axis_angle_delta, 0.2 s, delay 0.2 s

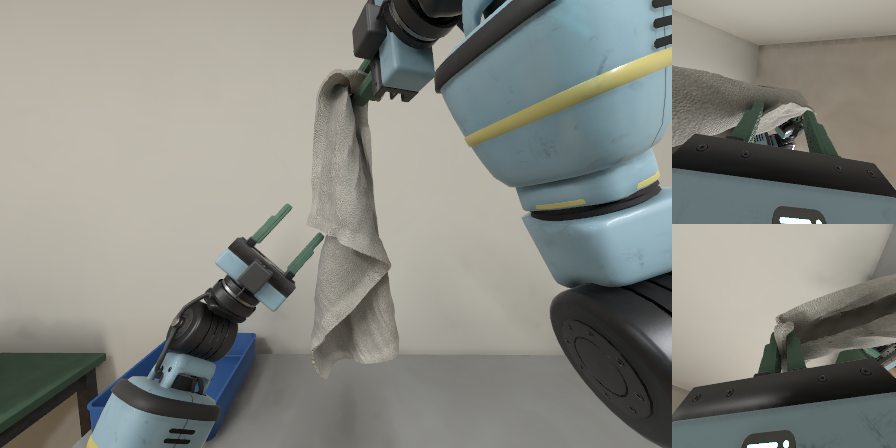R 587 -35 733, 92 33 -21, -19 -7 -98, 8. L 605 54 541, 21 -66 72, -5 73 68, 56. Base. Head 0 6. Camera 202 0 584, 100 0 -10, 0 -100 0

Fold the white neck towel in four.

right position: 0.0 0.0 0.0; rotation: 0.96 0.01 -0.27 0.2; gripper: 0.4
left position: 0.1 -0.2 0.2
base: 0.0 0.0 0.0
